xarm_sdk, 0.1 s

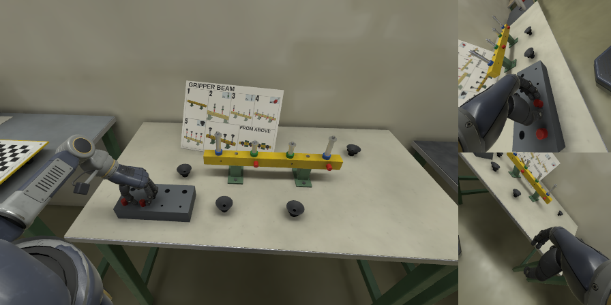R 420 -380 193, -1 0 -100, 76 65 0, 52, tips 15 13 125, 24 80 126, 6 80 125, -10 40 66, -21 39 60. L 402 468 70, 0 0 -100, -58 82 0, 26, tips 16 -25 124, 24 -64 126, 6 -68 125, -10 -40 66, -22 -39 59. Base. Head 24 39. Camera 111 35 626, 71 32 -63, 41 -91 0
right.set_servo_cartesian([420.1, -379.7, 192.7, -179.8, -0.2, 130.2])
right.set_gripper_position(458)
right.move_thumb(14.6, 13.5, 124.8)
right.move_index(23.6, 80.4, 125.6)
right.move_middle(6.3, 79.8, 125.3)
right.move_ring(-9.7, 40.2, 65.7)
right.move_little(-21.2, 38.8, 59.6)
left.set_servo_cartesian([401.6, 467.8, 70.3, 179.8, -0.1, -144.6])
left.set_gripper_position(230)
left.move_thumb(15.5, -25.4, 124.4)
left.move_index(24.0, -64.4, 125.6)
left.move_middle(6.0, -68.4, 124.9)
left.move_ring(-10.0, -39.7, 65.6)
left.move_little(-21.6, -39.2, 59.3)
base.move(0.0, 0.0, 0.0)
head.move(24.0, 39.1)

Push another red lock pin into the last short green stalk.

right.set_gripper_position(456)
right.move_thumb(14.7, 13.6, 124.8)
right.move_index(23.6, 79.9, 125.5)
right.move_middle(6.3, 79.5, 125.3)
right.move_ring(-9.8, 40.4, 65.7)
right.move_little(-21.0, 38.7, 59.7)
left.set_servo_cartesian([401.7, 467.6, 68.3, 179.8, -0.1, -144.6])
left.set_gripper_position(158)
left.move_thumb(14.5, -29.4, 124.4)
left.move_index(23.9, -58.4, 125.6)
left.move_middle(6.0, -64.4, 124.9)
left.move_ring(-10.0, -39.8, 65.8)
left.move_little(-21.4, -39.2, 59.3)
